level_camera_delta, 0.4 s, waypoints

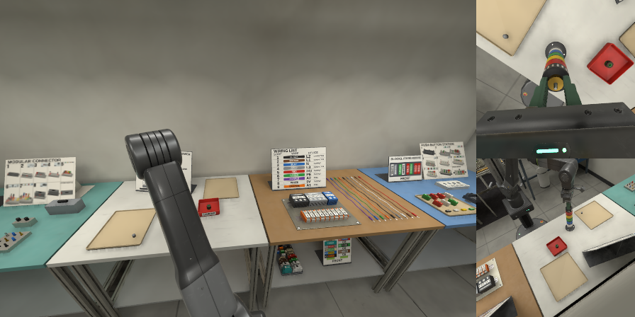R -367 473 650, 0 100 0, 65 0 76, 25. Camera 1528, 0 44 90, 100 0 0

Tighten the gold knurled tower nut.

R500500500500500500511
